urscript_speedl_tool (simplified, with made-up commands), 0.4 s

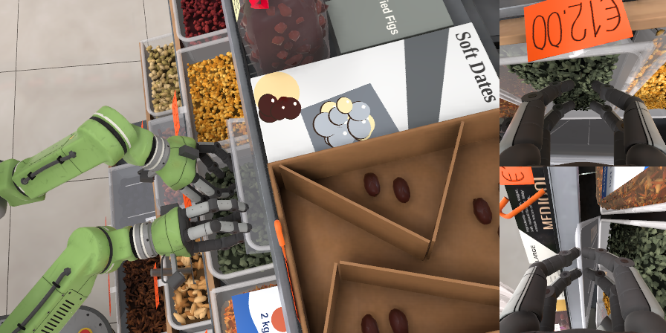R 53 848 378, 97 -20 16, 20 98 4, 0, tips 18 -10 145, 18 6 143, -18 7 144, -18 -9 145. L 24 928 495, 77 64 6, -4 -4 100, 24, tips 18 20 146, 18 -20 146, -18 -20 147, -18 20 147. Camera 2070, 7 87 49, 100 -8 0

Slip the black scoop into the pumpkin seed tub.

right: speedl(in_tool([0.000, 0.040, -0.063, -0.06, 0.00, 0.00]), a=5)
right: rq_move(255)
right: set_thumb([0.000, 0.000, 0.000])
right: set_index([0.000, 0.000, 0.000])
right: set_middle([0.000, 0.000, 0.000])
right: set_ring([0.000, 0.000, 0.000])
left: speedl(in_tool([0.003, 0.003, -0.128, 0.00, 0.00, 0.00]), a=5)
left: rq_move(206)
left: set_thumb([0.000, 0.000, 0.000])
left: set_index([0.000, 0.000, 0.000])
left: set_middle([0.000, 0.000, 0.000])
left: set_ring([0.000, 0.000, 0.000])
